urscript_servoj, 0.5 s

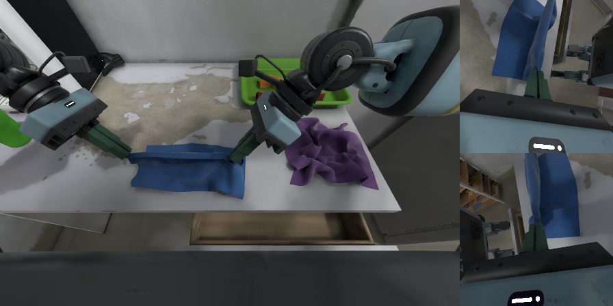R joints 132 38 -91 117 -60 58 -13, 410 -15 216, -25 59 -77, 95 0 -30, 2. L joints 110 67 -64 117 -56 83 -34, 418 218 217, -24 -60 -77, -95 0 30, 2. Torso joints 238. Base. Head 0 57. Camera 234 0 496, 54 0 -84, 0 -100 0
servoj([2.3122, 0.6651, -1.5897, 2.0426, -1.0545, 1.0096, -0.2200]) # right
rq_move(250) # right
servoj([1.9123, 1.1654, -1.1120, 2.0400, -0.9801, 1.4515, -0.5929]) # left
rq_move(251) # left
set_torso([0.238])
set_base([0.000, 0.000, 0.0000])
set_head([-0.0019, 1.0011])

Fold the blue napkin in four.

servoj([2.2351, 0.6485, -1.5911, 1.9109, -1.0261, 1.0371, -0.3441]) # right
rq_move(246) # right
servoj([1.9193, 1.0828, -1.1885, 1.8937, -0.9949, 1.4507, -0.6608]) # left
rq_move(246) # left
set_head([-0.0041, 0.9991])
